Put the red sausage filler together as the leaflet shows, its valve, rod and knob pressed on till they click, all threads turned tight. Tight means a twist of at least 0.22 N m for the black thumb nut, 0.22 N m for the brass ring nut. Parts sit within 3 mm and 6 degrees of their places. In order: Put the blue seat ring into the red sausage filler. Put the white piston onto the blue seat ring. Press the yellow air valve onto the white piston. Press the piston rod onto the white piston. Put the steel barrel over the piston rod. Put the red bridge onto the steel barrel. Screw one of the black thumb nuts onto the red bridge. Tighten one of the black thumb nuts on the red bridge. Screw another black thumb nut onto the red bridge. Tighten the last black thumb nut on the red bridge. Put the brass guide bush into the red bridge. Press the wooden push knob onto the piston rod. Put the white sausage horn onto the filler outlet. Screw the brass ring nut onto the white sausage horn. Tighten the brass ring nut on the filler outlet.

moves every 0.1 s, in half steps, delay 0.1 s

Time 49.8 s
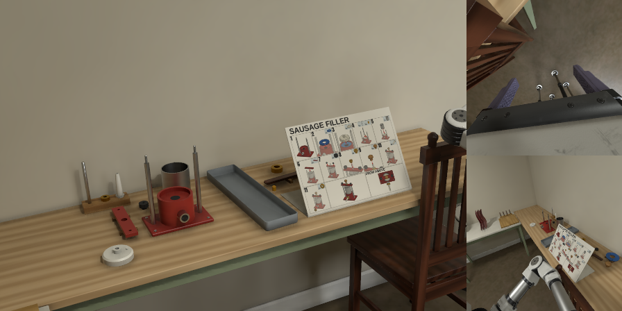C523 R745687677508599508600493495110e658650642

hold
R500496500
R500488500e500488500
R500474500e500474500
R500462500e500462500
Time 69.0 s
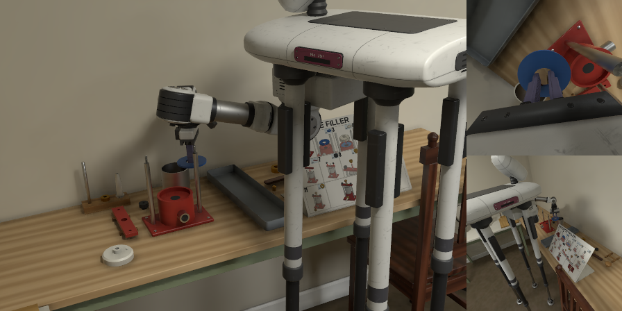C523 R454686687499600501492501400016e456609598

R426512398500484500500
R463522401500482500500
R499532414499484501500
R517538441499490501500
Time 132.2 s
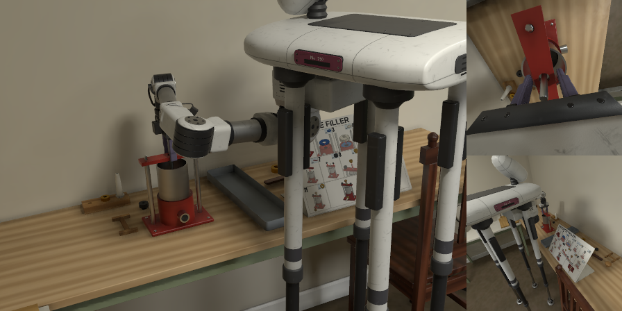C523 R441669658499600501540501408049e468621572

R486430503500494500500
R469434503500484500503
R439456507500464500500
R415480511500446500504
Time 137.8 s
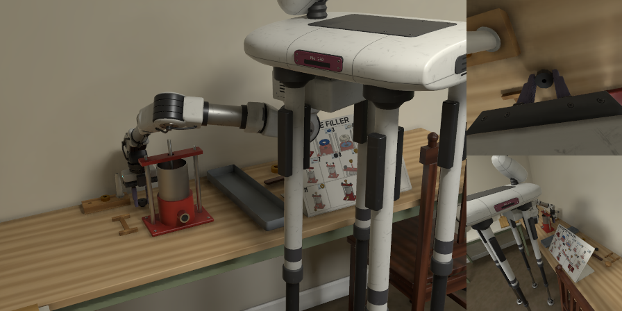C523 R408720684497600501592502539033e450618616

R500464500
R501476499
hold
hold
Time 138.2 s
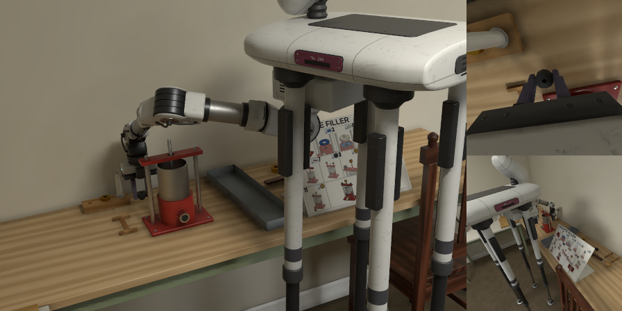C523 R408714684497600501592502539033e451614615

hold
R500492500500494500500
R501482496500484500500e503496489
R503468492500468500500e506494477
R504458487500454500500e510482476
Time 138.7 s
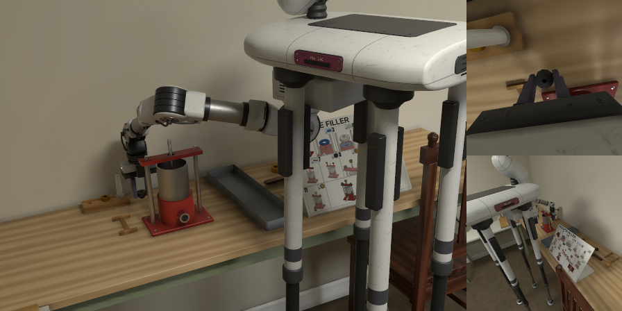C523 R408712684498600501590502543033e451613614

R507444484501442499500e513472473
R508436483501434499500e516474465
R508430480500430500500e514484460
R510432482499428499500e513492462
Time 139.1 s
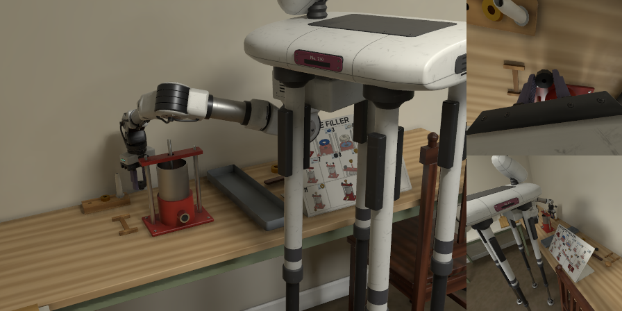C523 R410702681498600501567501574033e454609608

R508430483500428497500e513492465
R510430482501428499500e513494465
R510424479500428500500e516492465
R511420477499428499500e514502463
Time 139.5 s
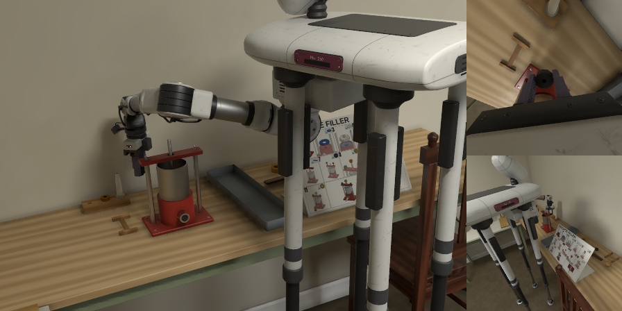C523 R412687677498600501522500598033e456607600

R511416475499428499500e513504465
R511418472500428500500e513504465
R510424470500428500500e518488470
R513434470500428497500e516492473
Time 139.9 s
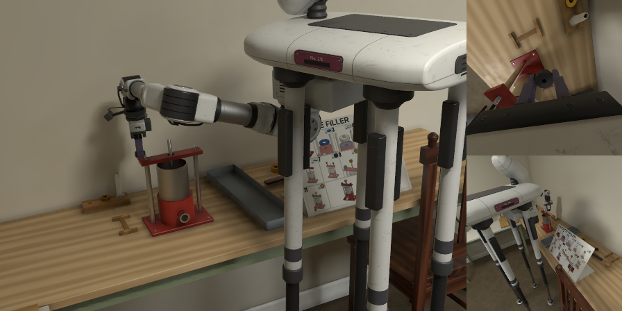C523 R414672672498600500477499597033e459607592

R513444470500428497500e518486476
R513454470500428500500e516492476
R511464469499428501500e514500475
R511472469500428500500
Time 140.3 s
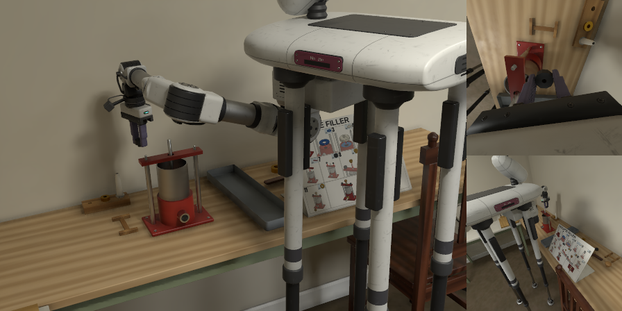C523 R417658665499600500428499569033e463604587

R513484465499428499500
R514490460500430500500
R517500455500436500500e530492462
R518506453501446499500e523516458
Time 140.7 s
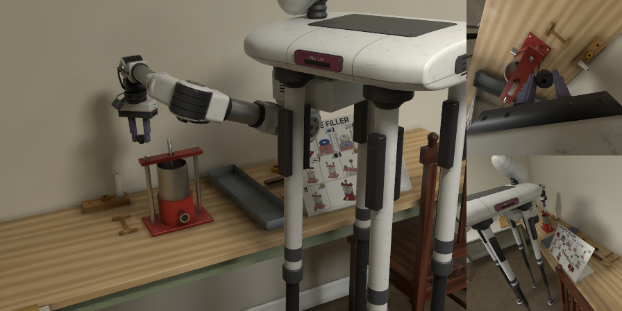C523 R419654659499600500405499531033e468601581

R514516466500462497500e513524467
R508524480499476499500e506520480
R504524493
R500520497500496500500
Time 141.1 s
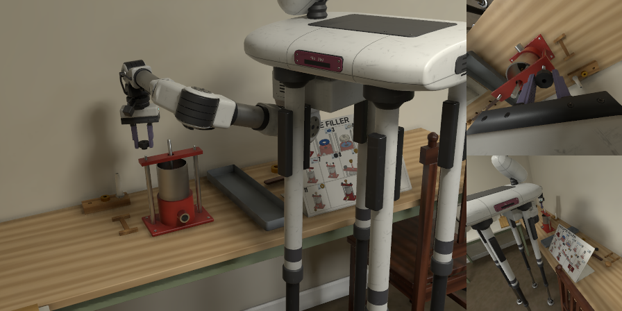C523 R422657651499600500400499495033e471604574

hold
R500504500
hold
R500500500
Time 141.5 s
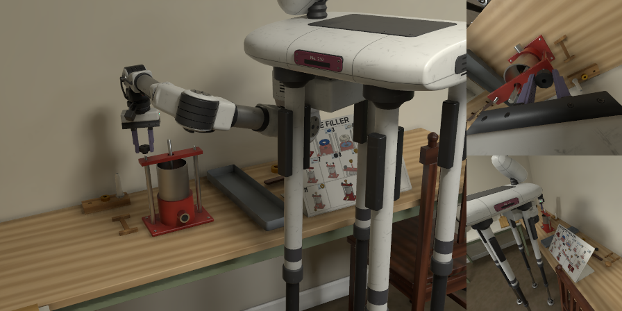C523 R422659650500600500400499494033e471606574

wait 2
R500502500
R500506500
R500508500
R500510500
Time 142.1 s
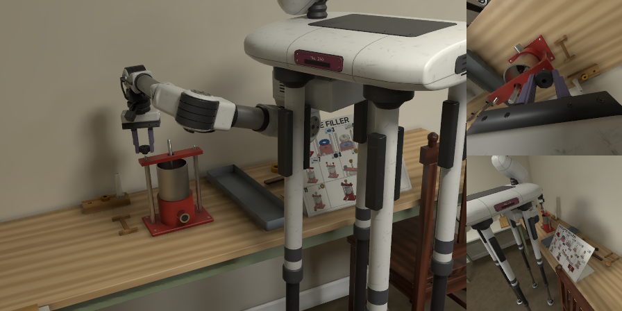C523 R422660650499600500400499494033e471606574

R500510500
R501510501
R501510501
R500510500
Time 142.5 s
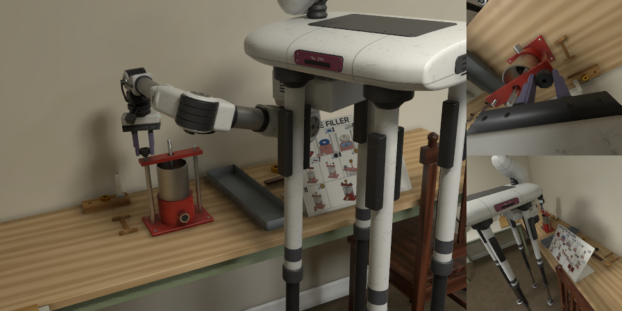C523 R422662650499600500400499494033e471607574

R500510500
R500510500
hold
R500500500
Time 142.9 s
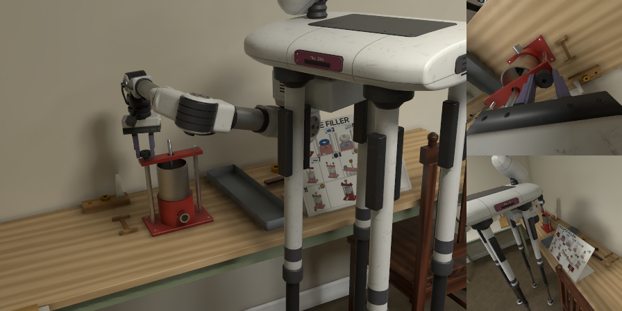C523 R422664650500600500400500494033e471607574

hold
hold
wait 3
R500500500499508501500
R500500500499544501500
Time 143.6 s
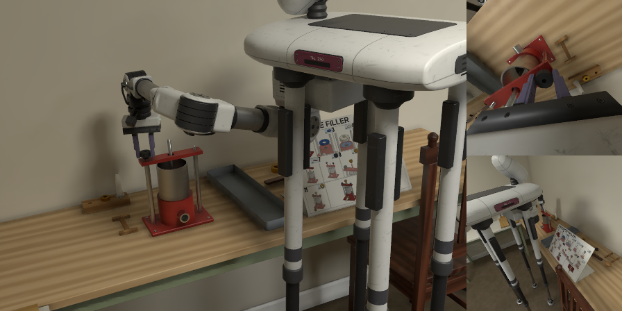C523 R422664650499600500400499494033e471607574

R500500500500586500500
R500500500500608500500
R500500500500612500500
R500500500500614500500
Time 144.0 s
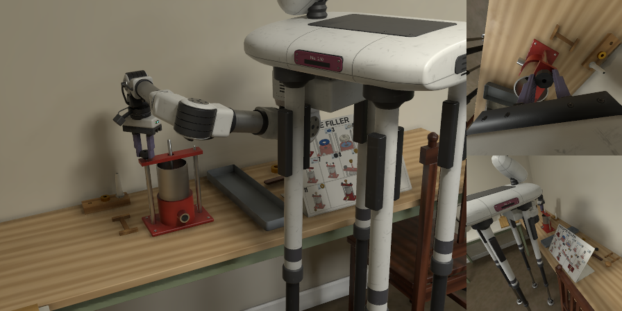C523 R422664650499600499414500551033e470611573

R500500500500614500500
R501500501500614500500e492530500
R501500501500614500500
R500500500501614499500
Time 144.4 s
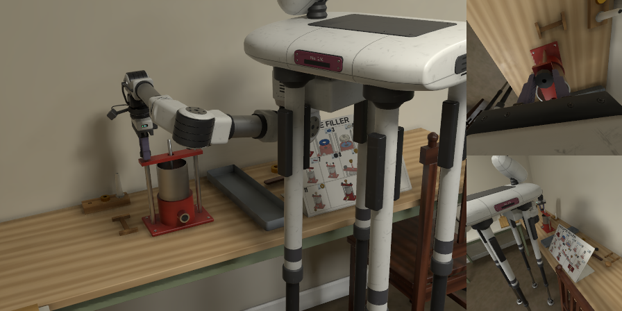C523 R422664650499600499477500597033e468616573

R500500500501612499500
R500500500499612499500
R500500500499614499500e500496500
R500500500500614497500
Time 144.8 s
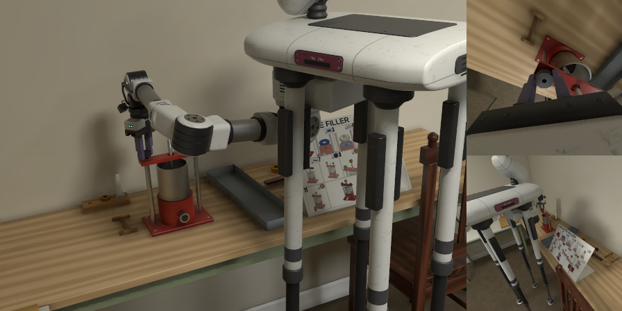C523 R422664650499600500554501584033e467621573

R501500499499612499500
R501500499499612499500
R500500500499614499500e500492503
R500500500499614499500e503478503
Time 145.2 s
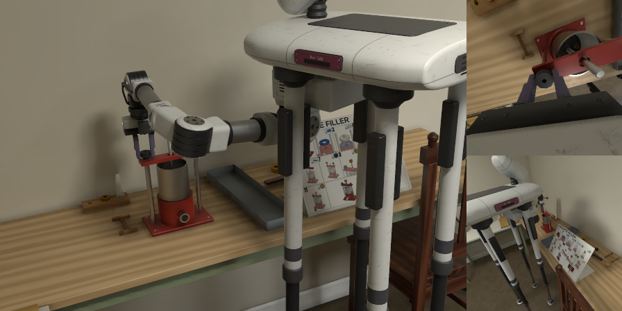C523 R422664650499600500598501520033e467622573

R500500500499614499500
R500500500499614499500
R500500500499614499500e499500501
R500500500499612499500e503486500
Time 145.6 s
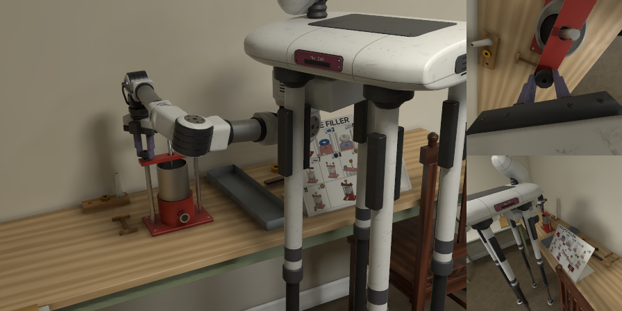C523 R422664650499600500582501443033e467621573

R499500499499612499500
R499500499499614499500
R500500500499614499500e494508506
R500500500499614499500e503484500
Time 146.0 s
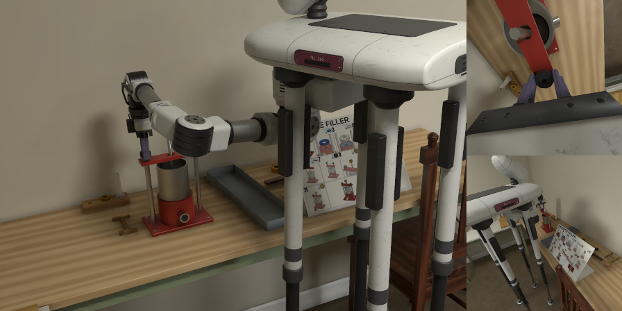C523 R423664650499600501515501401033e467621572

R500500500499614499500
R500500500497614500500
R500500500497606500500
R499500501497568500500
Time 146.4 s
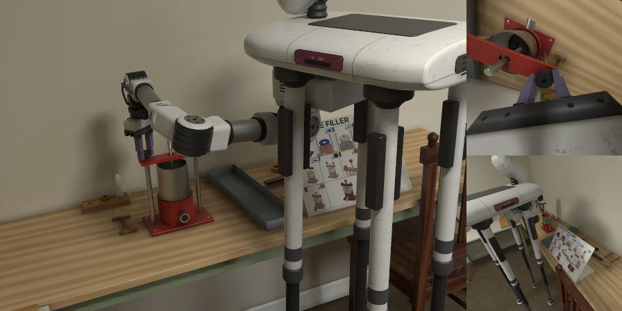C523 R423664650499600500440500420033e467621572

R499500501497528500500
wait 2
R499500501499500501510
R499500501499500501507
hold
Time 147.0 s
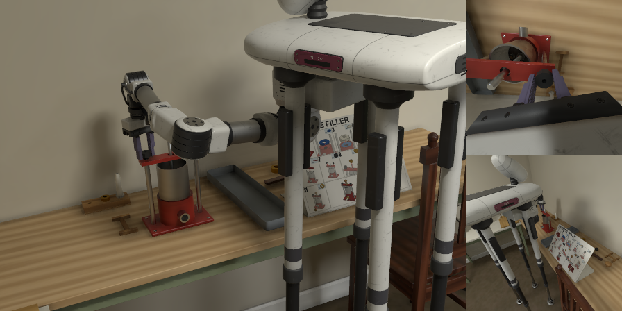C523 R423664650500600500424499435033e467623573

hold
hold
hold
R501500499500492500500
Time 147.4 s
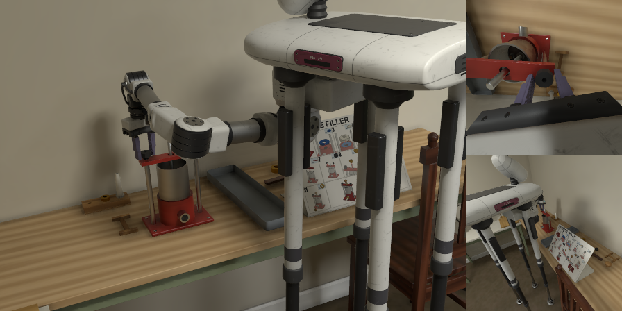C523 R422664651499600499424499435040e466623573

R501500499501454501500
R500500500501414501500
R500500500500390500500
R500500500500386500500
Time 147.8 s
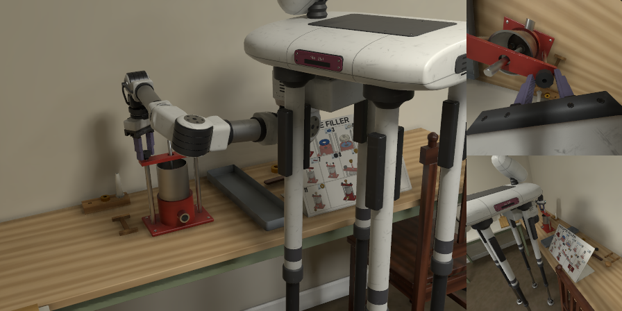C523 R422664650499600500456499410040e467621573

R500500500500386500500
R500500500500386500500e508470500
R499500499500386500500
R500500500501386501500
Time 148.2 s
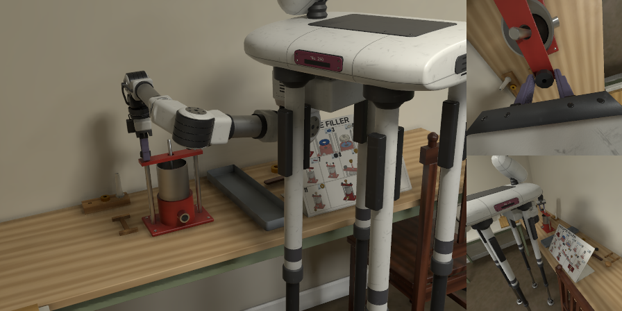C523 R422664650499600499525500403040e468616573

R500500500501386501500
R500498500500388500500
R500500500500388500500
R500500500500386500500
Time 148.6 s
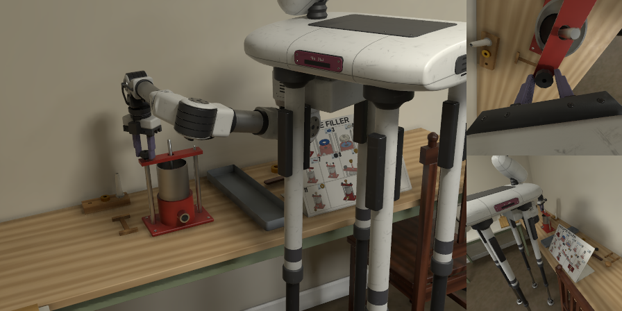C523 R422664650499600500591501460040e470610573

R500500500500386500500
R500500500500386500500e501496499
R500500500499386501500
R500500500499386501500e499510496
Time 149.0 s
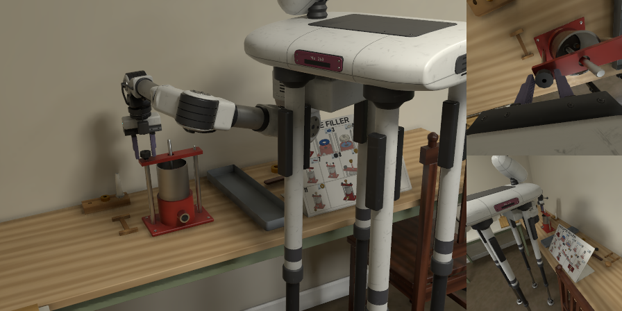C523 R422664650499600500596501529040e471606574

R500498500500386503500e500508497
R500500500501386501500
R500500500500386500500e503492500
R500500500500386500500e499502499
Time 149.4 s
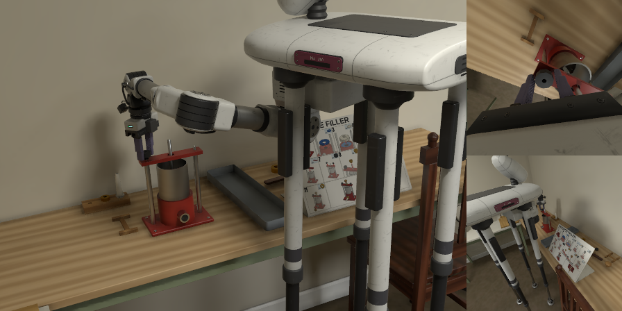C523 R422664650499600500536501593040e471606574

R500500500500388500500
R500500500500388500500e499506499
R501500499499386501500e500502500
R500502500500386500500e501496501
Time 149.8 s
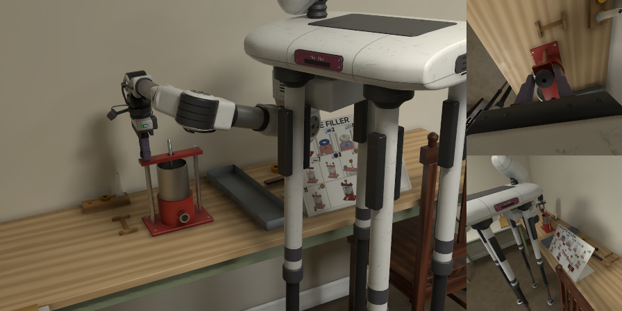C523 R423664650499600500458500591040e471606574

R500500500500386500500e500500500
R500500500500386500500e500500500
R500500500499386501500
R500498500499394501500
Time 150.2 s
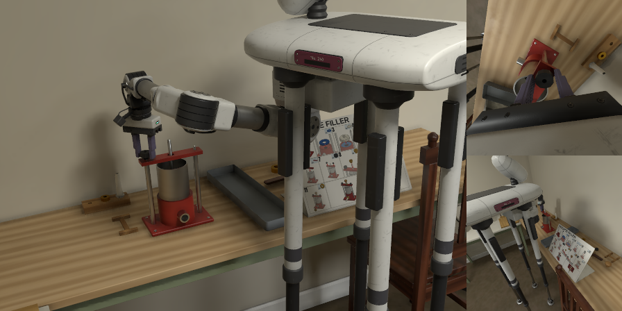C523 R422664650499600500405499532040e471606574

R500500500500432500500
R500500500500472500500
hold
R500500500500500500480
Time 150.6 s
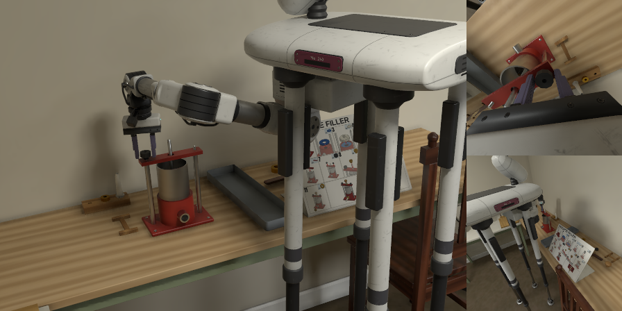C523 R422664650499600499400499491040e472601575

hold
hold
hold
hold
hold
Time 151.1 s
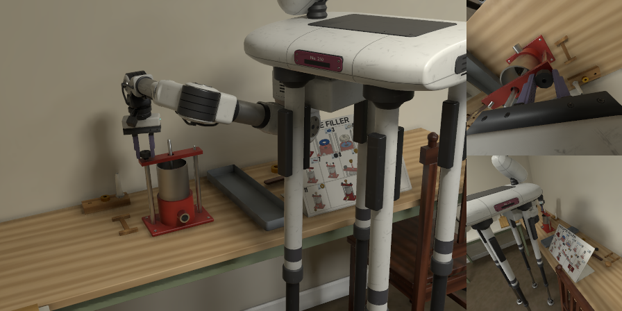C523 R422664650499600500400499491033e472601575

R500500500500508500500
R500500500500546500500
R500500500500586500500e492532492
R500500500500610500500
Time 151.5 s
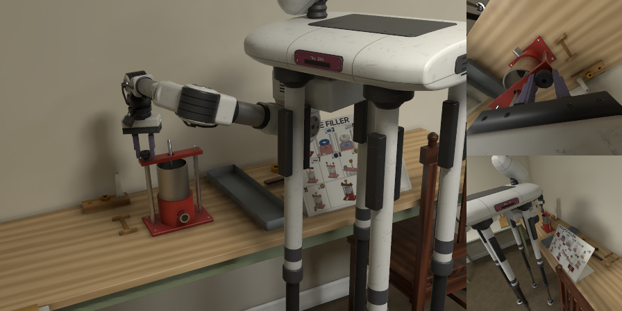C523 R422664650499600499400499504032e472602575

R500500500500614500500
R500500500500614500500
R500500500500614500500
R500500500501616499500
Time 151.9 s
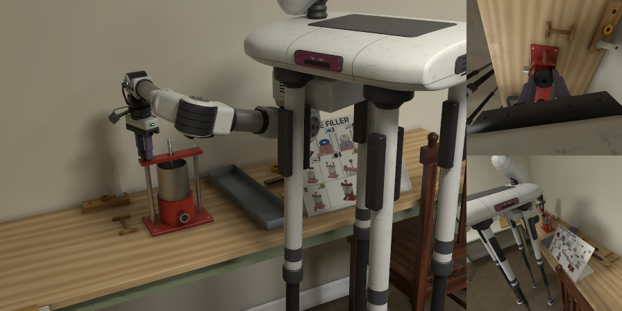C523 R422664650499600500440500580032e470609573

R500500500499616499500
R500500500499614499500
R500500500499614499500
R500500500499616499500e492530500
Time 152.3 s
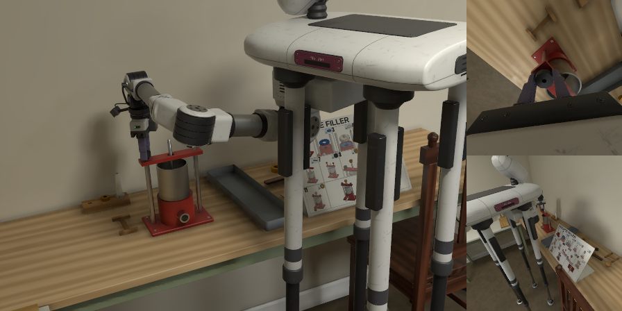C523 R422664650499600500517500599032e469615573

R500500500499616499500
R500500500499614499500
R500500500499614499500
R500500500499614499500e501496499
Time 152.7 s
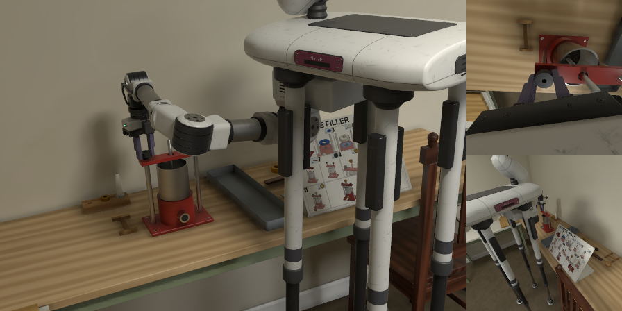C523 R422664650499600500583501555032e467620573

R500500500499616499500e501488501
R500500500499616499500
R500500500499614499500
R500500500499614499500e500498500
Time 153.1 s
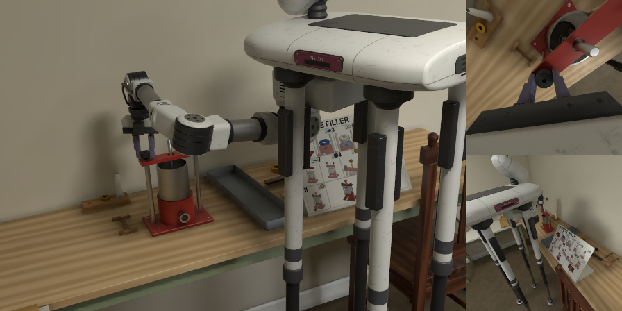C523 R422664650499600500599501487032e467621573

R500500500499616499500e503484500
R500500500499616499500
R500500500499614499500
R500500500499614499500e496508504
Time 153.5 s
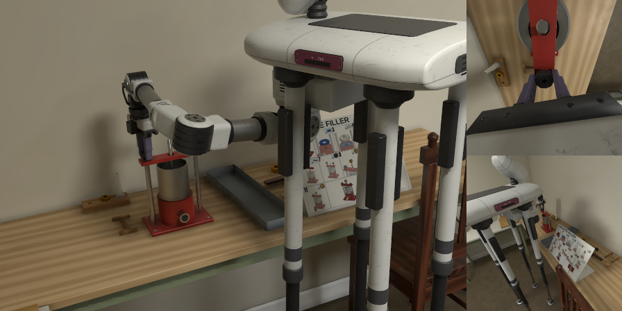C523 R422664650498600500550501413032e467621572

R500500500499616499500e503486500
R500500500499616499500
R500500500499614499500
R500500500497614500500
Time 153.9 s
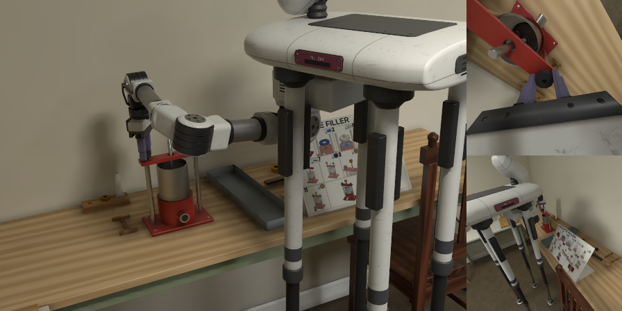C523 R422664650499600501481500402032e468621572

R500500500497608500500
R500500500497570500500
R500500500499528501500
hold
